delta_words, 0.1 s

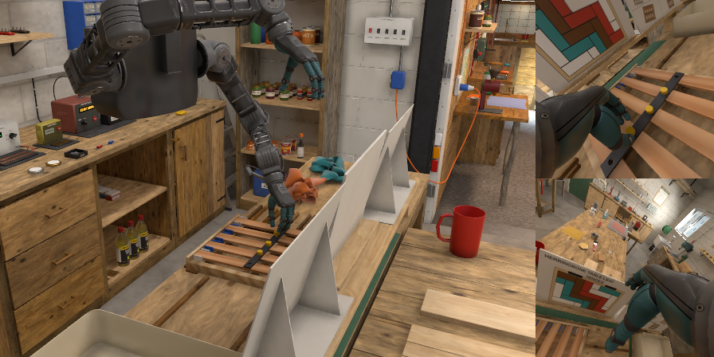R 91 276 1365, 0 100 0, 77 0 -63, 96, tips 15 -12 123, 21 106 124, 4 106 125, -13 107 122. L 42 764 1585, -11 99 -10, -64 1 77, 26, tips 15 -27 124, 23 -68 126, 6 -67 126, -10 -39 64. Base. Camera 866, 1 35 93, 100 -2 0

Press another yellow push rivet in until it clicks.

R right 0 L right 7 up 3 near 9 tipaway 1 tipright 1 close 1t500501500i500501500m500500500r500499502 B500500500
